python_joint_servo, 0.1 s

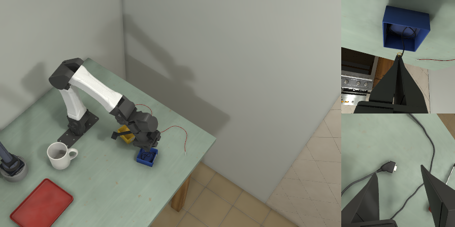R joints -14 -39 145 42 80 113, 315 -292 111, 55 4 -84, 70 -58 43, 75. L joints -11 -6 123 30 92 2, 383 370 78, 51 15 -84, -25 97 1, 2. Camera 849 -253 1487, -29 48 -83, 81 59 6
right.servo_j([-0.243, -0.675, 2.526, 0.735, 1.398, 1.981])
right.gripper.move(0.075)
left.servo_j([-0.197, -0.105, 2.155, 0.528, 1.613, 0.041])
left.gripper.move(0.002)

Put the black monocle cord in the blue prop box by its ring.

left.servo_j([-0.197, -0.087, 2.195, 0.483, 1.613, 0.041])
left.gripper.move(0.000)
